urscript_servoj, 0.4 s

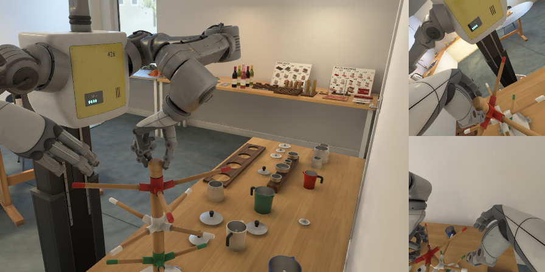R joints -20 80 30 111 -70 56 -155, 464 -402 492, 5 64 -77, 100 -9 -1, 58, tips 13 14 134, 26 88 136, 7 88 135, -11 43 71. L joints 99 13 -77 82 135 -83 -89, 457 -166 395, 0 -1 -100, 99 12 0, 31, tips 14 -24 134, 25 -71 134, 7 -72 135, -11 -46 61. Torso joints 902. Base. Camera 905 -745 727, -45 83 -34, 87 48 2
servoj([-0.3473, 1.4015, 0.5281, 1.9333, -1.2292, 0.9831, -2.7096]) # right
rq_move(113) # right
set_thumb([0.013, 0.014, 0.134]) # right
set_index([0.026, 0.088, 0.136]) # right
set_middle([0.007, 0.088, 0.135]) # right
set_ring([-0.011, 0.043, 0.071]) # right
servoj([1.7232, 0.2326, -1.3465, 1.4339, 2.3508, -1.4555, -1.5501]) # left
rq_move(178) # left
set_thumb([0.014, -0.024, 0.134]) # left
set_index([0.025, -0.071, 0.134]) # left
set_middle([0.007, -0.072, 0.135]) # left
set_ring([-0.011, -0.046, 0.061]) # left
set_torso([0.902])
set_base([0.000, 0.000, 0.0000])

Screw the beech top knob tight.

servoj([-0.3503, 1.3999, 0.5327, 1.9367, -1.2299, 0.9840, -2.7084]) # right
rq_move(111) # right
set_thumb([0.012, 0.014, 0.134]) # right
servoj([1.8358, 0.0233, -1.4030, 1.2912, 2.2522, -1.8646, -2.2957]) # left
rq_move(216) # left
set_thumb([0.015, -0.038, 0.131]) # left
set_index([0.025, -0.068, 0.134]) # left
set_middle([0.006, -0.066, 0.133]) # left
set_ring([-0.011, -0.045, 0.061]) # left
set_base([0.000, 0.000, -0.0006])
